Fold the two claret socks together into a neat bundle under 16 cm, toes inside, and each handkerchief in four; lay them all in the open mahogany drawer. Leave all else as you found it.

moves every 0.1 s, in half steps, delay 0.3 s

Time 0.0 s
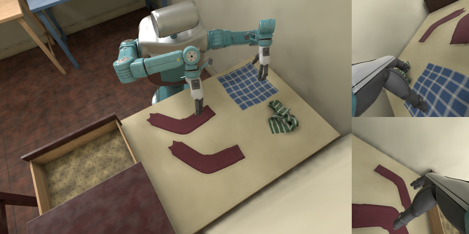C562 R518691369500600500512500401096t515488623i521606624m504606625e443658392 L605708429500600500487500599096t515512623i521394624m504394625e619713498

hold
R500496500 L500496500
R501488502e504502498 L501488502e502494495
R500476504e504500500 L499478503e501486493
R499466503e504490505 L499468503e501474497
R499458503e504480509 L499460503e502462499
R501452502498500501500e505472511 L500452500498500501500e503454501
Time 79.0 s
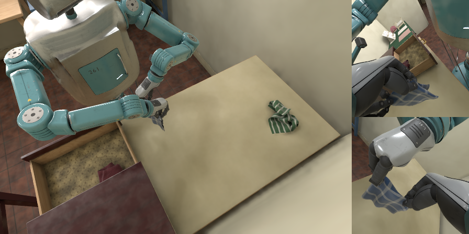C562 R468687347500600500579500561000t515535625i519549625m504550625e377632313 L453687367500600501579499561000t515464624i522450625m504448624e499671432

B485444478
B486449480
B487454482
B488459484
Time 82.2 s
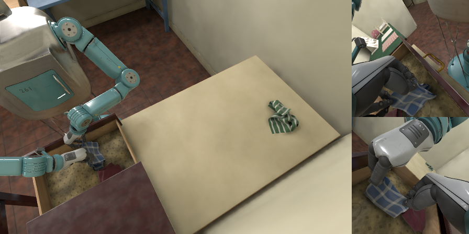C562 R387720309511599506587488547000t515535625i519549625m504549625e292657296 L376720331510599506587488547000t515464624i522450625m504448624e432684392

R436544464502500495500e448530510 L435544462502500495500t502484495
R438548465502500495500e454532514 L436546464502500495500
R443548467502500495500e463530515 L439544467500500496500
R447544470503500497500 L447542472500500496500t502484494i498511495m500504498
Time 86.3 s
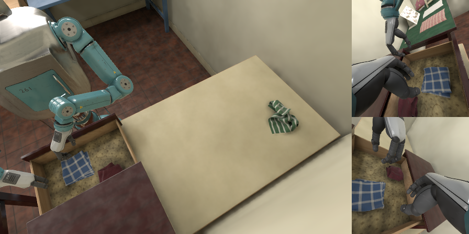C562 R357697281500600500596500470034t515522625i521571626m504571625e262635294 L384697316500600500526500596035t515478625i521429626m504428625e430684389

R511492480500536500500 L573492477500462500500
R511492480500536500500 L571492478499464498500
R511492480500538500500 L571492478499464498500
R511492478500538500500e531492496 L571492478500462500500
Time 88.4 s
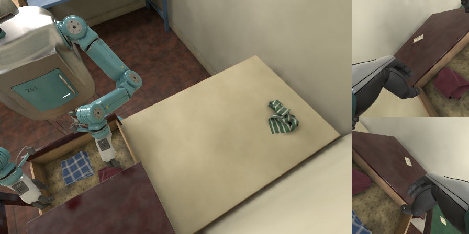C562 R377692272500600500558500419034t515522625i521571626m504571625e288634291 L435692307500600500457500590035t515478625i521429626m504428625e444678390

B520542520
B521546522
B523549525
B525553527
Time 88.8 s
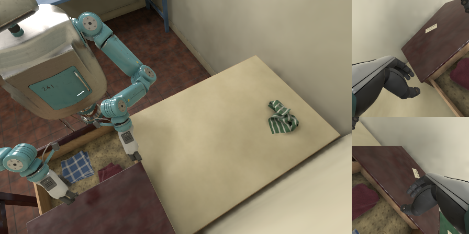C562 R401692276500600500562500422034t515522625i521571626m504571625e312634290 L457692314500600500453500588035t515478625i521429626m504428625e463678398

B526556528
B527559529
B528561530
B529562531
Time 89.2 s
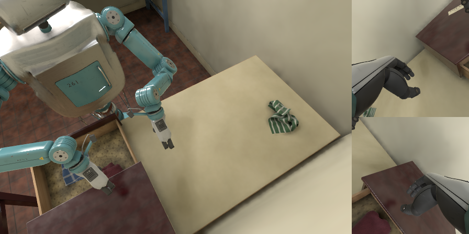C562 R442693286500600501569500428034t515522625i521571626m504571625e348634292 L494693328500600500445500583035t515478625i521429626m504428625e489678411

B529563531
B530565532
B530566533
B530566533
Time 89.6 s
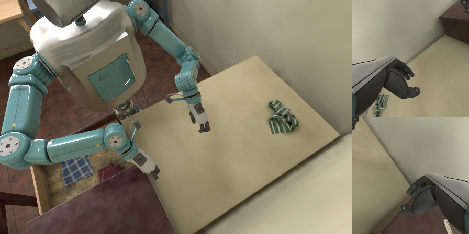C562 R478693298500600500575500434034t515522625i521571626m504571625e389634297 L527693345500600500438500578035t515478625i521429626m504428625e518678429

B530565532
B530564531
B529563531
B528562531
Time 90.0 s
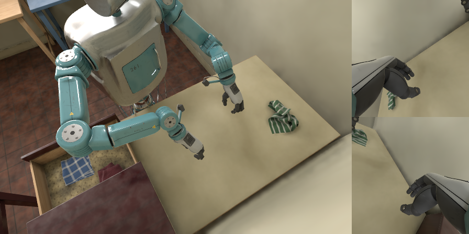C562 R521692317500600500581500442034t515522625i521571626m504571625e432634307 L565692369500600500430500572035t515478625i521429626m504428625e547678451

B527560530
B527557528
B526554527
B524551525
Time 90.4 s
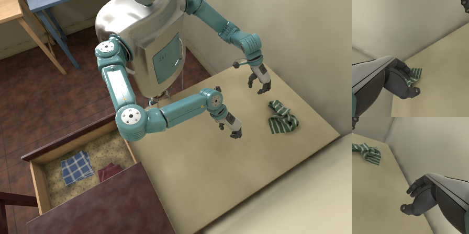C562 R563692342500600500587500451034t515522625i521571626m504571625e471634320 L601692397500600500423500564035t515478625i521429626m504428625e572678475

B522547523
B520543522
B518539520
B517535517
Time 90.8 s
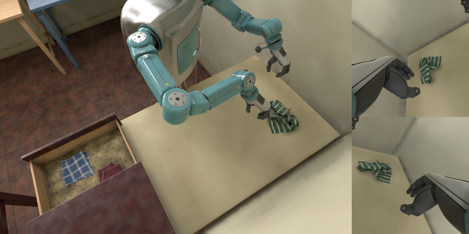C562 R589692359500600500590500457034t515522625i521571626m504571625e503634333 L623693417500600500419500559035t515478625i521429626m504428625e591678496

B515530515
B512525513
B509520510
B507515507
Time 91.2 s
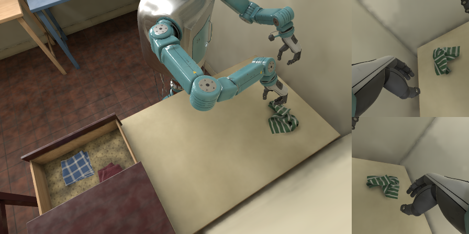C562 R608692375500600500592500462034t515522625i521571626m504571625e524634344 L639693435500600500416500554035t515478625i521429626m504428625e603678511

B505510505
B503505503
hold
hold
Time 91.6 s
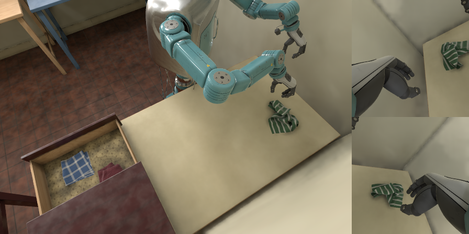C562 R617692383500600500593500464034t515522625i521571626m504571625e533634350 L647693443500600500414500552035t515478625i521429626m504428625e608678518

hold
hold
R505510491500504500500i500501500m500501500
R511524480500508500500t500497500i500503500m500503500
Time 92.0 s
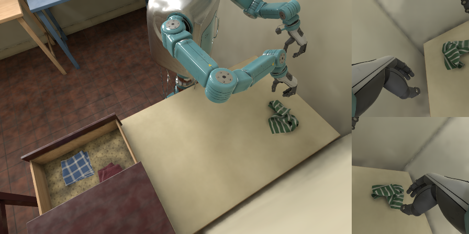C562 R617692382500600500593500464034t515522625i521571626m504571625e534634350 L646692443500600500414500552035t515478625i521429626m504428625e608678519

R520542464500516500500
R527558450500522500500t500498500
R532570441500526500500
R533574439499526498500
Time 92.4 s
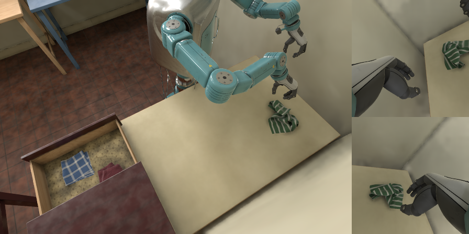C562 R620699377500600501590501456039t515520625i521574626m504574625e535637350 L647692443500600500414500552035t515478625i521429626m504428625e608678519

R531580444497524499500e525538524
R528586452497520499500e527540530
R522588463499516498500e524544531
R515582472499512498500
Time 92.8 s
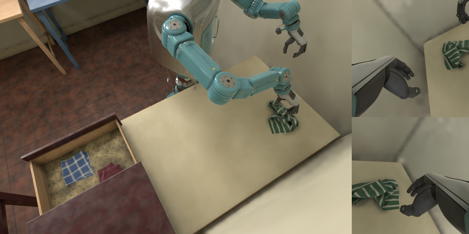C562 R626713366500600500582501443039t515519625i521574626m504574625e540645355 L647692443500600500414500552035t515478625i521429626m504428625e609678519

R510564481500508500500
R506542489500506500500
R502520495
R502506499
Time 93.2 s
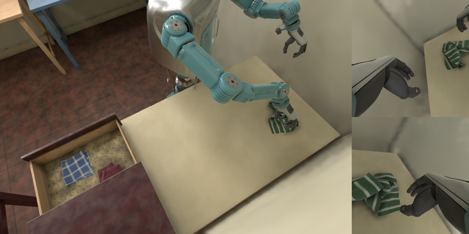C562 R630731359499600501576501435039t515519625i521574626m504574625e544654361 L647692443500600500414500552035t515478625i521429626m504428625e608678519

hold
R500500500
hold
hold
hold
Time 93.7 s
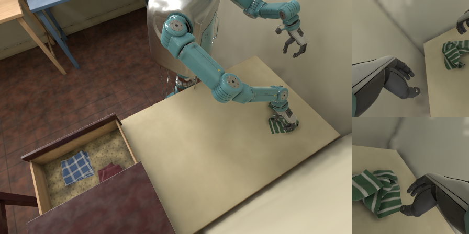C562 R630732359500600500575500434039t515519625i521574626m504574625e545656362 L647692443500600500414500552035t515478625i521429626m504428625e608678519

R497500499
hold
R499500498
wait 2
R500514500
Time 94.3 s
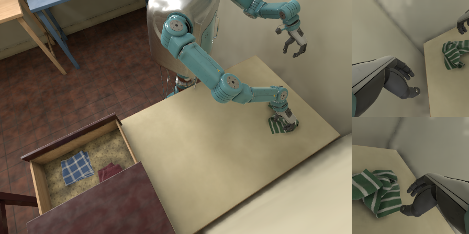C562 R630732358500600500575500434039t515519625i521574626m504574625e544656362 L647692443500600500414500552035t515478625i521429626m504428625e608678519

R500530500
R501550502
R503562501499500498500
R501558502
R500542500
